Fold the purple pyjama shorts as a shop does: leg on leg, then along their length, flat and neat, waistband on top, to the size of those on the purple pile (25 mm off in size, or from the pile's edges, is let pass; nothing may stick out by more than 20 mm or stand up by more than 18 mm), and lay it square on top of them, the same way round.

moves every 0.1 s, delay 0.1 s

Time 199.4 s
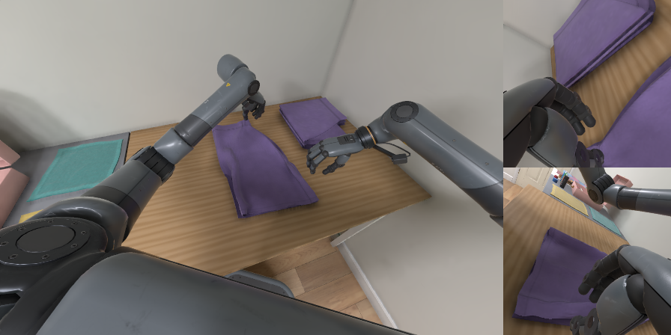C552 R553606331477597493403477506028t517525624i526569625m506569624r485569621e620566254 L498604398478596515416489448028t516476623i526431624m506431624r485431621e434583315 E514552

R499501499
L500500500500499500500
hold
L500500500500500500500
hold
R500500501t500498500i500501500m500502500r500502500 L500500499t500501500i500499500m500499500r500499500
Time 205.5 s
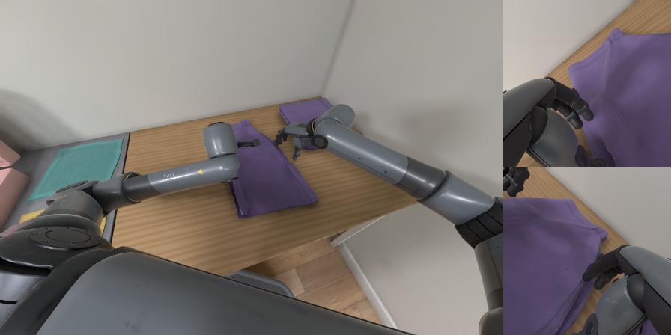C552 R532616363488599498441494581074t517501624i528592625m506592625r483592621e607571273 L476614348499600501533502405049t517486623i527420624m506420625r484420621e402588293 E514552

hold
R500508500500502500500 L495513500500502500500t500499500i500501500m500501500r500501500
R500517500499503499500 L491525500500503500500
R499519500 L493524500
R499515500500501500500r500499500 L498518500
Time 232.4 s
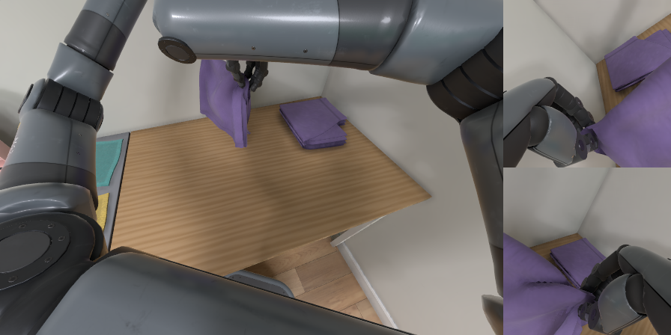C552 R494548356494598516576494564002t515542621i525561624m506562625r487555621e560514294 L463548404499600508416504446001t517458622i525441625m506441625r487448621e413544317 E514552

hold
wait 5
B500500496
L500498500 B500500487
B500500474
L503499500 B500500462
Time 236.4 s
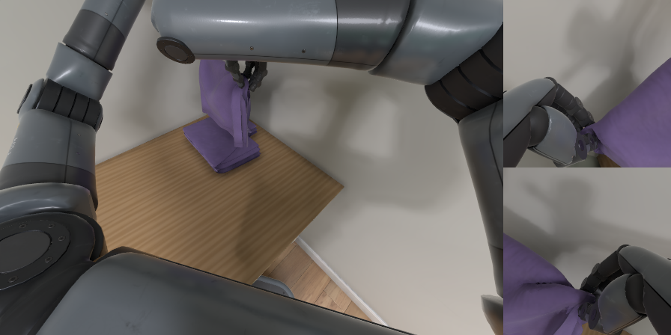C552 R493549356494599516576494564002t515542621i525561624m506562625r487555621e561514290 L462548404499600508416504446001t517458622i525441625m506440625r487448621e414544316 E514552

R501498497 L501498497 B524501528
L502497496 B512501513
R503497496 L504496497
L503496496
hold
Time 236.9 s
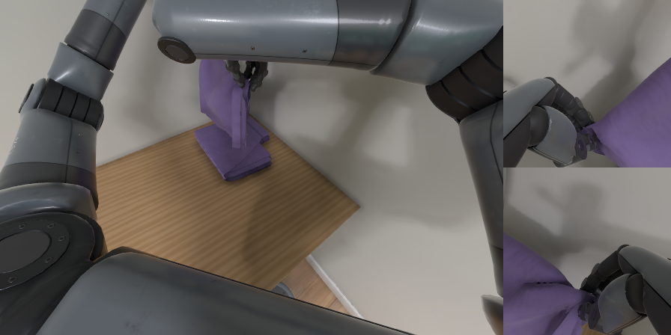C552 R494548356494598516576494564002t515542621i525561624m506562625r487555621e560514294 L463548404499600508416504446001t517458622i525441625m506440625r487448621e413544317 E514552

hold
hold
hold
hold
hold
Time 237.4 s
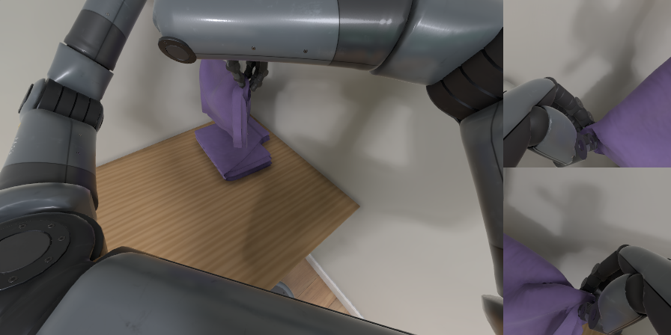C552 R494548356494598516576494564002t515542621i525561624m506562625r487555621e561514294 L462548404499600508416504446001t517458622i525441625m506440625r487448621e413544317 E514552

hold
hold
hold
hold
hold
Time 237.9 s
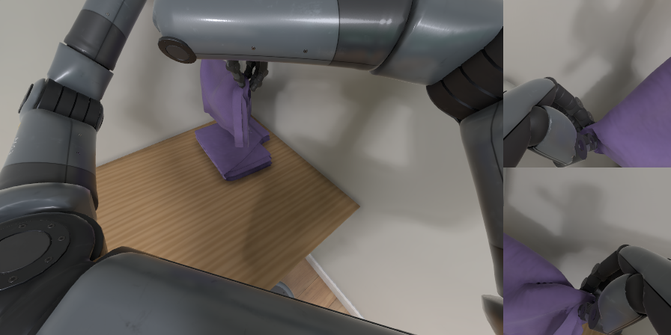C552 R494548356494598516576494564002t515542621i525561624m506562625r487555621e561514294 L463548404499600508416504446001t517458622i525441625m506440625r487448621e413544317 E514552

hold
hold
hold
hold
hold
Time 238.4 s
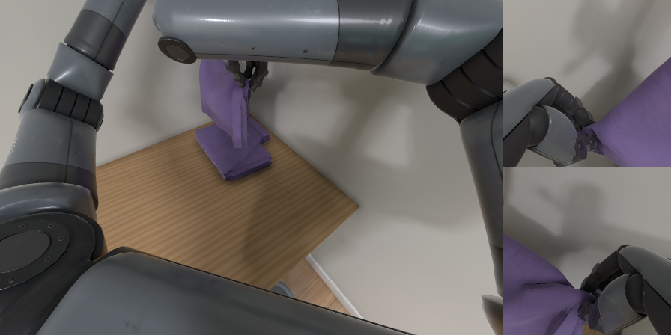C552 R494548356494598516576494564002t515542621i525561624m506562625r487555621e561514294 L463548404499600508416504446001t517458622i525441625m506440625r487448621e413544317 E514552

hold
hold
hold
hold
hold
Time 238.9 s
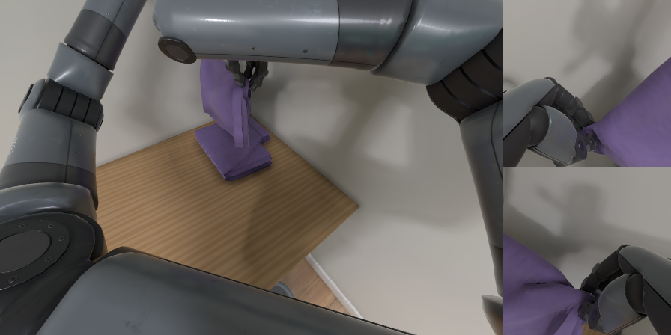C552 R494548356494598516576494564002t515542621i525561624m506562625r487555621e561514294 L463548404499600508416504446001t517458622i525441625m506440625r487448621e413544317 E514552

hold
hold
hold
hold
hold
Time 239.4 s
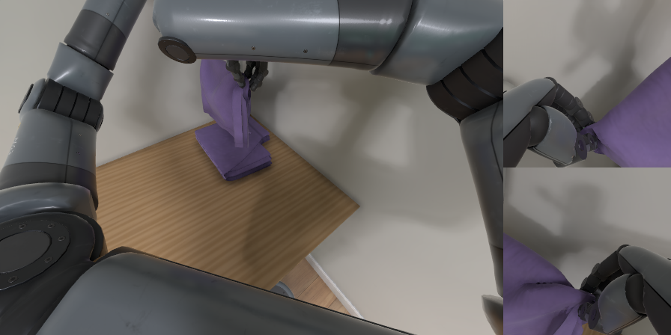C552 R494548356494598516576494564002t515542621i525561624m506562625r487555621e561514294 L463548404499600508416504446001t517458622i525441625m506440625r487448621e413544317 E514552

hold
hold
hold
hold
hold
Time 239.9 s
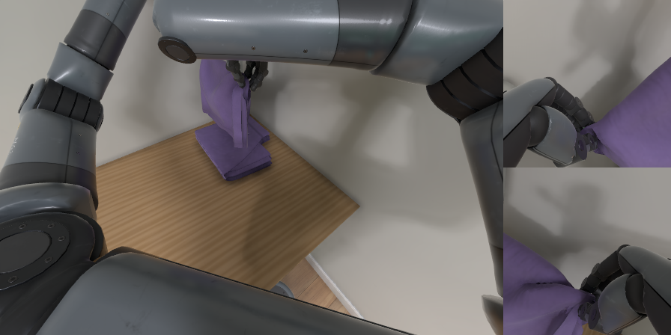C552 R494548356494598516576494564002t515542621i525561624m506562625r487555621e561514294 L463548404499600508416504446001t517458622i525441625m506440625r487448621e413544317 E514552

hold
hold
hold
hold
hold
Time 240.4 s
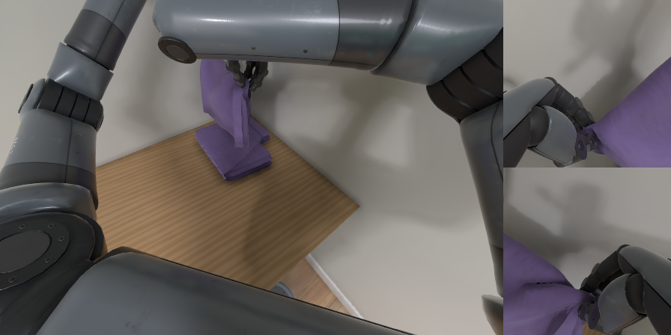C552 R494548356494598516576494564002t515542621i525561624m506562625r487555621e561514294 L463548404499600508416504446001t517458622i525441625m506440625r487448621e413544317 E514552

hold
hold
hold
hold
hold
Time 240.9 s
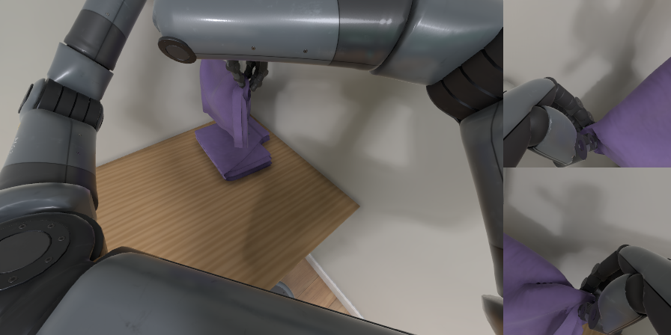C552 R494548356494598516576494564002t515542621i525561624m506562625r487555621e561514294 L463548404499600508416504446001t517458622i525441625m506440625r487448621e413544317 E514552

hold
hold
R506499504500500499500e502494497 L506499503502500499500
R511498509500500498500e503487494 L512499507503500499500
R514497510500500498500e503485492 L515499509503500499500
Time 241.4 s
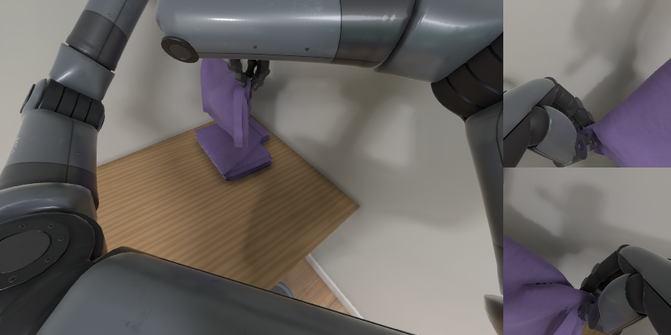C552 R495548357495599516576493564002t515542621i525561624m506562625r487555621e561513294 L464548405500600510416505446001t517458622i525441625m506440625r487448621e414544317 E514552

R515497510501500498500e503485492 L515498510504499498500
R516498511501500497500 L516498510505499498500
R517498512500500496500 L517498511505500498500
R518499512500501496500i498477490 L519499511504500497500
R519499512500501496500 L519499511505500497500
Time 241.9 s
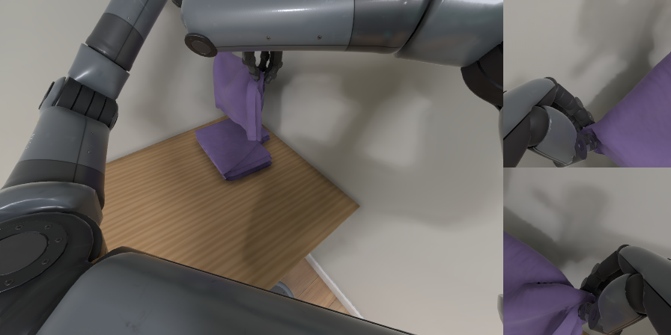C552 R504547364501599517576489564002t515542621i525561624m506562625r487555621e563508291 L473547411503599517417512446001t517458622i525441625m506440625r487448621e419545320 E514552

R520499512500500496500 L519500511505500497500
R519500511500500496500 L518500511505499497500
R518501511501500496500 L519500511505499498500
R518501512501500496500 L518500511504500498500
R516503510500501496500m500487494r500499500 L516502510503500497500
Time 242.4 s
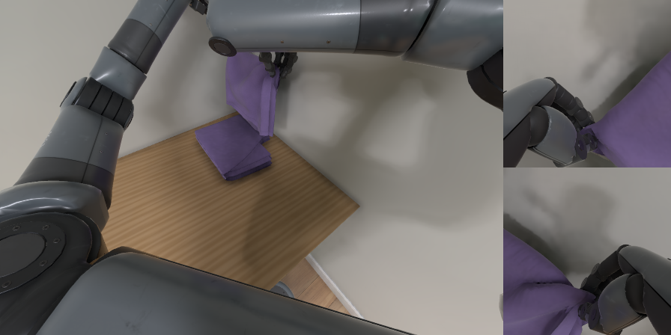C552 R514548370508598517575483564002t515542621i525561625m506562625r487555621e566509291 L484548418508597525418521447001t517458622i525441625m506440625r487448621e425546322 E514552

R513505508501501496500 L513505508
R510505506501500496500e502499499 L511506507502500498500
R510506506501500497500 L510506506502500498500
R508508504501500498500 L508508504502500498500
R506512502 L505512503
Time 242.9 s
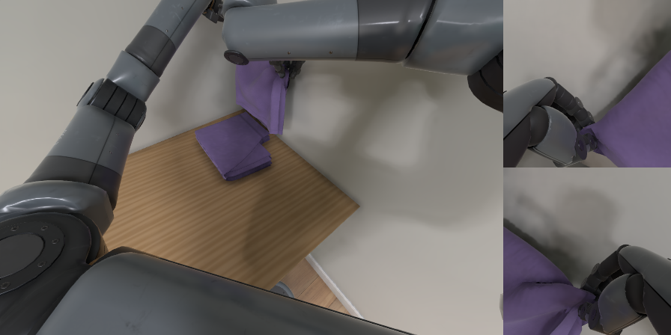C552 R521551375515597518574477563002t515542621i525561625m506562625r487554621e567510292 L490551422512595528419526447001t517458622i525441625m506440625r487448621e430547324 E514552

R503514502501500499500 L503514502501500499500
R502514502 L503514501
R501516500 L501515501500500499500
R501518499 L500518500
R500519499 L500519500499500499500
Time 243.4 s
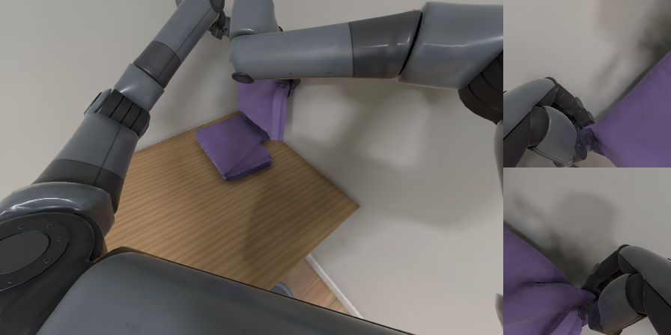C552 R523560376516597519574476563002t515542621i525561625m506562625r487554621e568514293 L492559423514595529419527448001t517458622i525441625m506440625r487448621e430552324 E514552

R500518499e500505502 L500518500
R500511500 L500510500
L500503499
R500499499 L500499499
hold
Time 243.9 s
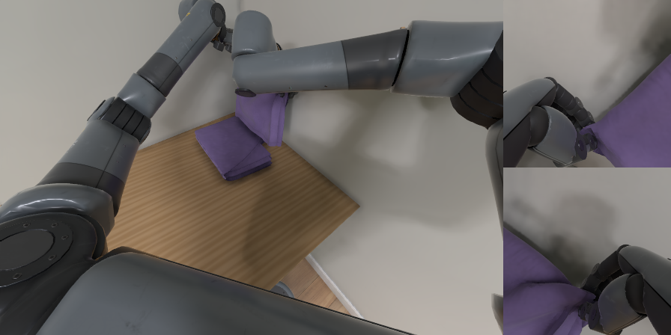C552 R523566376516597519574476563002t515542621i525561625m506562625r487554621e569516294 L492566423514595528419528448001t517458622i525441625m506440625r487448621e429556323 E514552

hold
hold
hold
hold
hold
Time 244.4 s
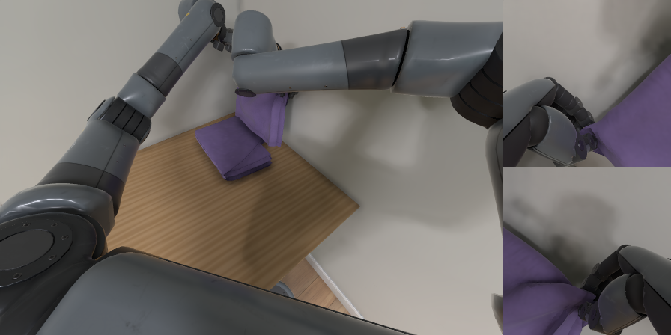C552 R523566376516597519574476563002t515542621i525561625m506562625r487554621e569516294 L492566423514595528419528447001t517458622i525441625m506440625r487448621e429556323 E514552

hold
R500499499500500499500
hold
hold
hold
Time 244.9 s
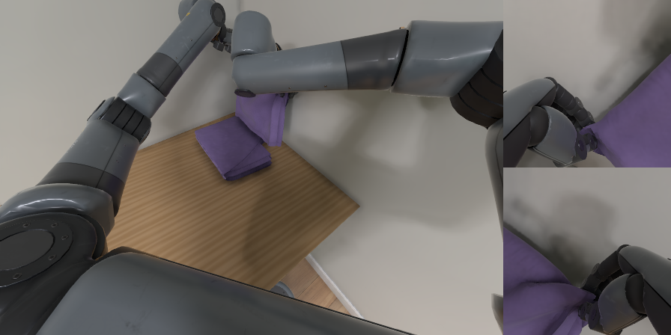C552 R523565376517597519574475563002t515542621i525561625m506562625r487554621e568516294 L492566423514595528419528448001t517458622i525441625m506440625r487448621e429556323 E514552

R501504500 L500503500
R501508500501500500500 L501508500501500499500
R501510500501500499500 L501511500
R500510500 L500510500500500499500
R497508497501500499500 L497507498501500499500
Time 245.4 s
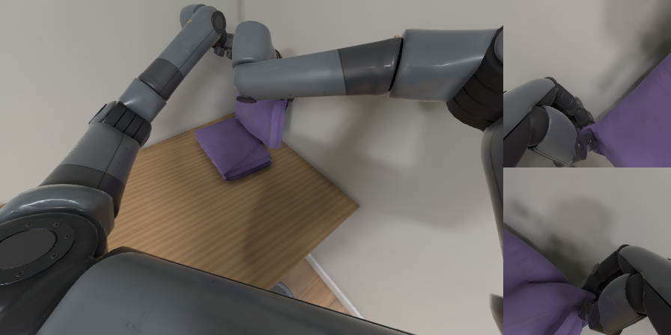C552 R523569376517596520574474563002t515542621i525561625m506562625r487554621e569517294 L492569423515595529420529448001t517458622i525441625m506440625r487448621e428557323 E514552

R494505495 L493505495501500499500
R492504494502500500500 L491504494
R491503494 L491504494500500499500
R491503493501500499500 L491503494501500499500e486503494
R490502493 L491502494501500499500
